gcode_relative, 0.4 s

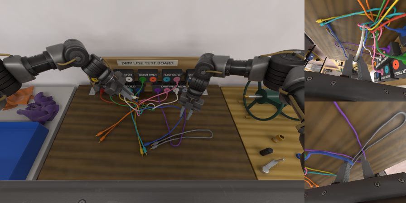R 467 -173 115, -30 16 -94, -50 -87 1, 28. L 522 107 217, -10 -60 -79, 99 -16 0, 14. Base. Head 0 54. Camera 123 0 725, 58 0 -81, 0 -100 0

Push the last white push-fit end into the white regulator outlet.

T2 G91 G1 X17.4 Y6.3 Z0.0 A-0.6 B0.1 C16.3 S0.0
